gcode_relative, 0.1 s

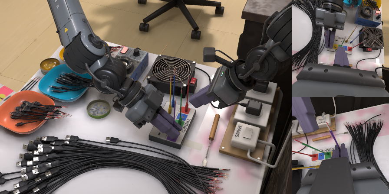R 484 55 52, 15 77 -62, 98 -20 0, 8. L 446 100 126, -13 -63 -76, -98 20 0, 0. Base. Camera 1107 116 780, -70 -15 -70, -19 98 -2

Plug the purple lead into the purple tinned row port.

T1 G91 G1 X0.3 Y0.0 Z-2.1 A0.0 B0.0 C0.0 S0.0
T2 G91 G1 X0.0 Y0.0 Z0.0 A0.0 B0.0 C0.0 S0.1
